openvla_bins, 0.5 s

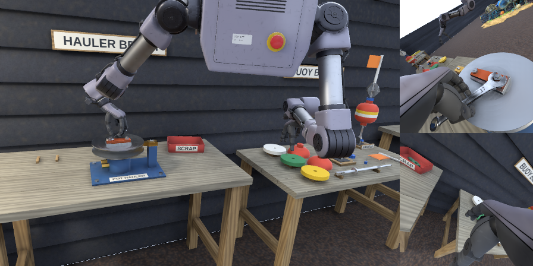R 396 48 1239, -8 95 31, -1 -31 95, 96, tips 15 -12 123, 26 105 124, 5 106 125, -16 106 122, -40 102 103. L -388 1 1272, -4 98 21, -100 -6 7, 22, tips 16 -28 124, 22 -65 125, 5 -65 125, -11 -40 66, -27 -38 59. Base. Camera 580, 8 -95 -31

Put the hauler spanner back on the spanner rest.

128 128 128 128 128 128 255 128 128 128 128 128 128 128 128 128 128 128 128 128 128 128 128 128 128 128 128 128 1 129 121 126 128 131 127 128 131 127 128 128 126 128 128 126 128 128 128
